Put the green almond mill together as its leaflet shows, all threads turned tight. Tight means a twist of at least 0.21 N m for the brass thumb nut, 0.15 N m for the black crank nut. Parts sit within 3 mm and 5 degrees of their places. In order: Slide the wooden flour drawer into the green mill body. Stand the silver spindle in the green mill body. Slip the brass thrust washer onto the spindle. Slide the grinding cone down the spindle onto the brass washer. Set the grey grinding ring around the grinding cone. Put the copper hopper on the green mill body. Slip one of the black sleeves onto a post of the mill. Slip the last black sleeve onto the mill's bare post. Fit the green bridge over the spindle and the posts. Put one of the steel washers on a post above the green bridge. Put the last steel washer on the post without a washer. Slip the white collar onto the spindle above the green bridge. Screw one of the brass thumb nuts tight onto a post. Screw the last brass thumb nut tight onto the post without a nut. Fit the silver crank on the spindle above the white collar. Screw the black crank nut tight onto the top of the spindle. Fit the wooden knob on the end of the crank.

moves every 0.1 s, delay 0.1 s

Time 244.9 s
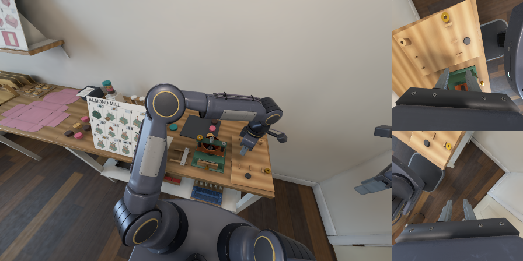C549 R616596276500600500591500542026e572537211 L557629327499600500443499418040e482554318

L552532484501469499500
L550531484501472499500
L543529486500478499500
L534524489500484498500
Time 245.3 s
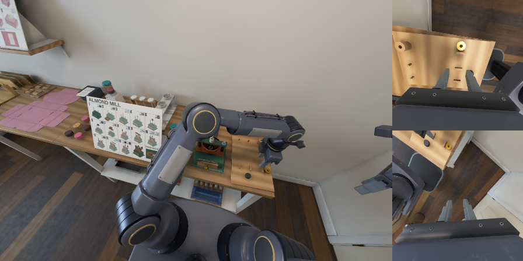C549 R616596276500600500591500542026e572537211 L579642320499600500484500401040e504565313

L523519493500490498500
L513514496500494499500
L504507498
L500502499
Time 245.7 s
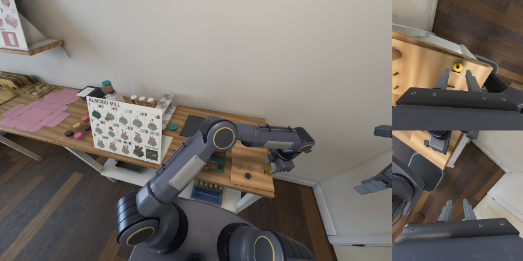C549 R616596276500600500591500542026e571537211 L590651316500600500501500400040e514573309

hold
hold
hold
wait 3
L499506499501501500500
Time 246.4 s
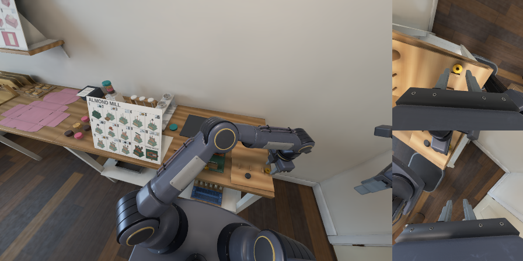C549 R616596276500600500591500542026e572537211 L590652316500600500501500400040e515574309

L499513499501502500500
L499518499
L499516500
L498510500
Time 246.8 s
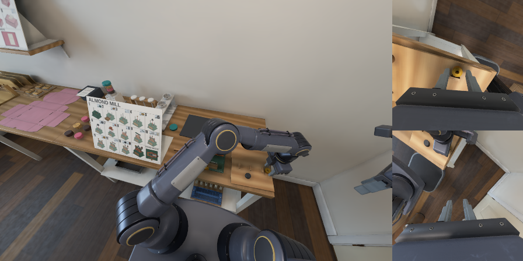C549 R616596276500600500591500542026e572537211 L590658316500600500500500400040e516575309

hold
L499500500
L499499500500500500461
hold
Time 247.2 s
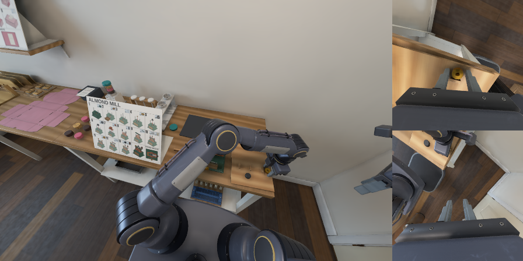C549 R616596276500600500591500542026e572537211 L590660316500600500500500400040e516576309

hold
L499499499
hold
hold
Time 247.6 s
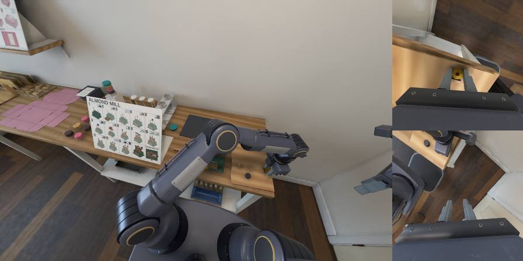C549 R616596276500600500591500542026e572537211 L590660316500600500500500400026e516577309

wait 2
L499488499
L498477500500499500500
L495468501500496499500
L491466501500493500500
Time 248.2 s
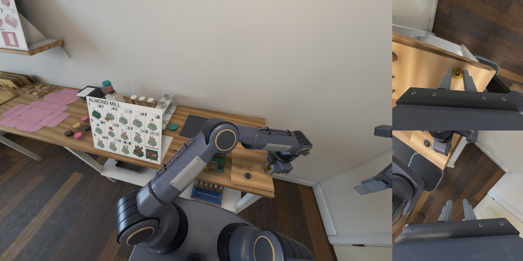C549 R616596276500600500591500542026e572537211 L590654316500600500501500400026e515575309

L486469503500488500500
L482476505500482500500
L476480507500474500500e479480504
L473481507500468500500
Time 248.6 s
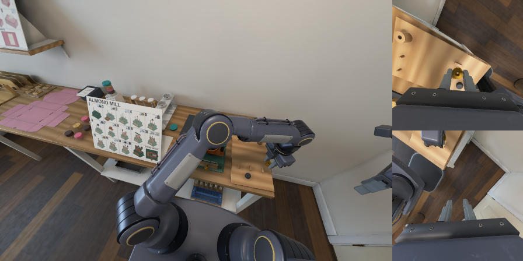C549 R616596276500600500591500542026e572537211 L584642318500600500522500402026e509566309

L472482508500463500500
L473483508500461500500
L474484507500461500500
L475485507500461500500
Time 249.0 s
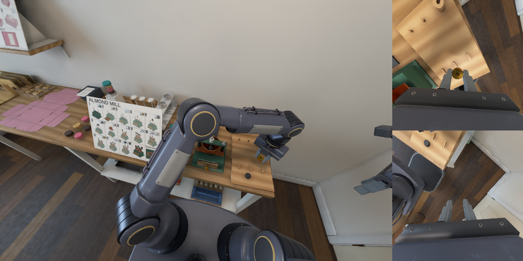C549 R616596276500600500591500542026e572537211 L573635322500600500569500428026e500557309

L475485507500461500500
L475485507500461501500
L476485506500461501500
L476485506500461500500
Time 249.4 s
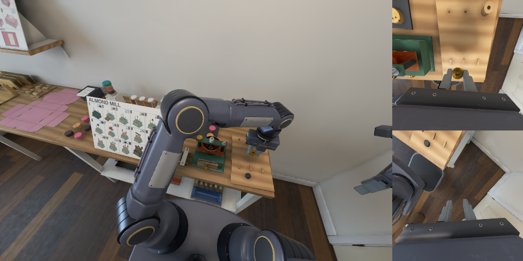C549 R616596276500600500591500542026e572537211 L563629325500600500597500476026e492549305

L476485507500461500500
L476485507500461500500
L475484507501461500500
L474484507501461500500
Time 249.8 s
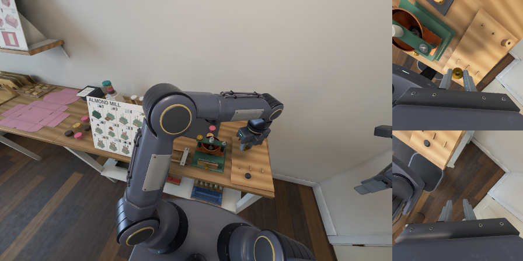C549 R616596276500600500591500542026e572537211 L553624329500600500595500533026e485543301

L473484507500461500500
L472484508500460500500
L471486508500462500500e481492492
L472490508500465500500
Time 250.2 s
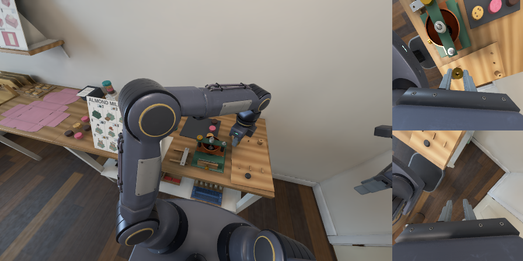C549 R616596276500600500591500542026e572537211 L543617332500600500562500578026e478539296

L475496507500472500500
L480501505500480500500
L487506503500488501500
L492509502500494500500
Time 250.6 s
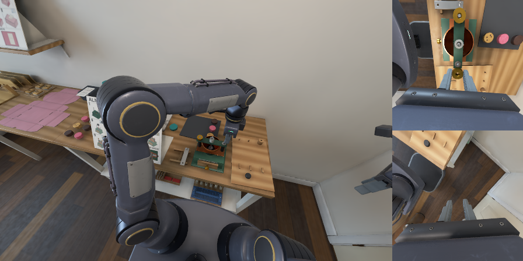C549 R616596276500600500591500542026e572537211 L534616336500600500530500595026e471536294

L496507500500498500500
hold
L499499499501500500500
hold
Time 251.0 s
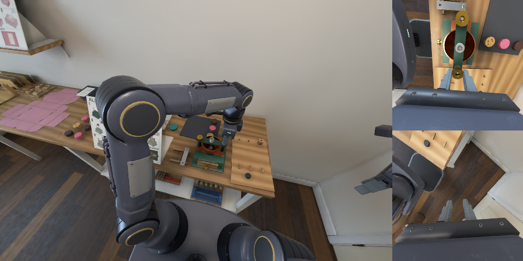C549 R616596276500600500591500542026e572537211 L533619336500600500527500596026e471536294

hold
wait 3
L498503499499500499500
L498506499499500498500
L498506499
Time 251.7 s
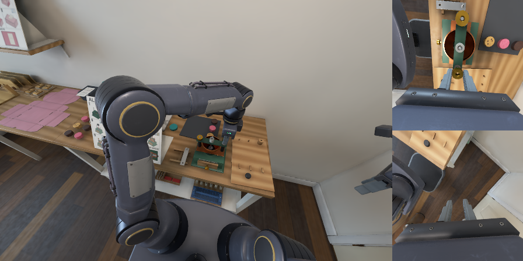C549 R616596276500600500591500542026e572537211 L532619336500600500527500596026e471536294

L499505499
L499506499
L499507499
hold
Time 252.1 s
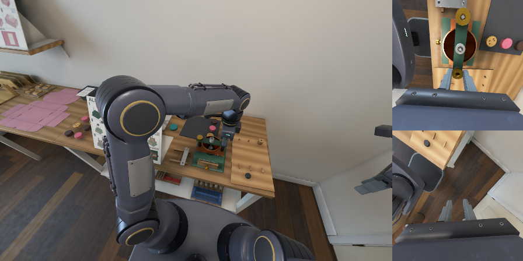C549 R616596276500600500591500542026e572537211 L532622336502600499527500596026e471536295

hold
hold
L499500500500514499500
L499501500501530499500
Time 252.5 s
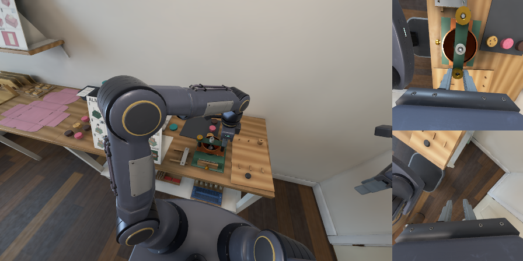C549 R616596276500600500591500542026e572537211 L532623336501600499528500596026e471536295

L498501500501545499500
L498501500500553500500
L498501500500557500500
L498501500500559500500
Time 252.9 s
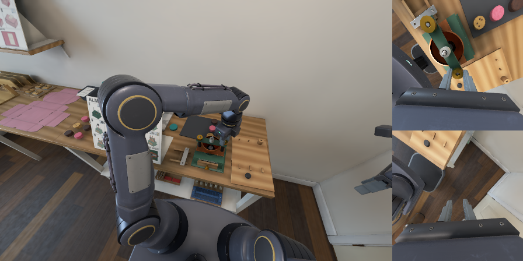C549 R616596276500600500591500542026e572537211 L532623336501600499581500559026e469537298

L498501500500560500500
L498501499500560500500
L498501499500560500500
L498501499500559500500
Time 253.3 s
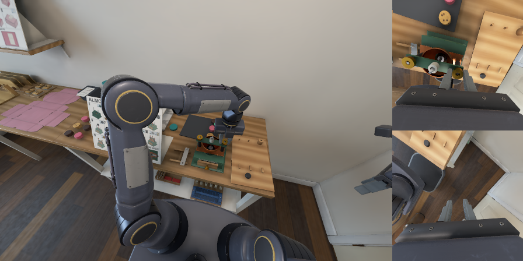C549 R616596276500600500591500542026e572537211 L532623336500600499598500479026e466539303

L498501500500560500500
L498501500500560500500
L498501500500560500500
L498501500500560500500
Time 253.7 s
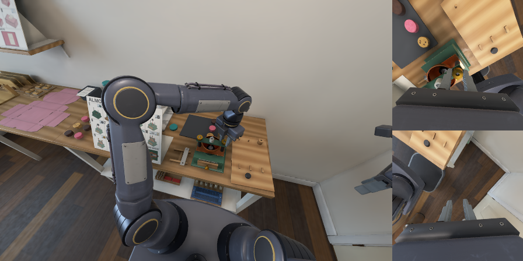C549 R616596276500600500591500542026e572537211 L533623336499600500548500413026e464541308

L498501500500560500500
L498501500500560500500e491508514
L498502500500560500500
L498502500500559500500
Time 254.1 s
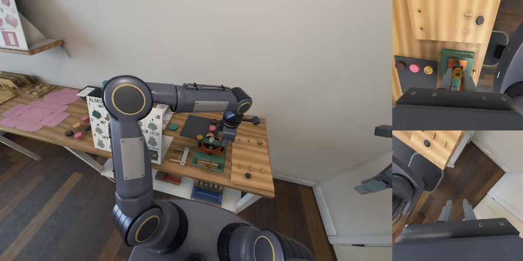C549 R616596276500600500591500542026e572537211 L533623336499600501476501403026e462544312

L498502500500559500500
L498502500500559500500
L498502500500559500500
L498502500500560500500
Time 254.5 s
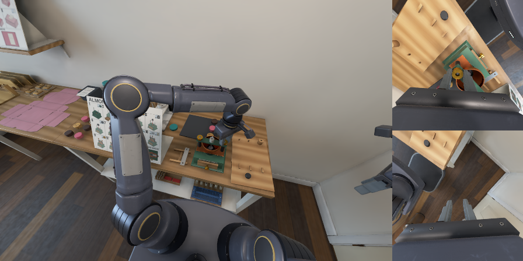C549 R616596276500600500591500542026e572537211 L533623336500600502407501462026e459547317

L498501500500560500500
L498501500500557500500
L498501500500550500500
L498501500500539500510e495512512
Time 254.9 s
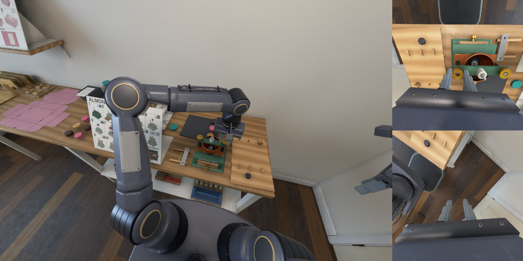C549 R616596276500600500591500542026e572537211 L533623336501600502410500543026e456551322

L498501500500523500509
hold
hold
hold
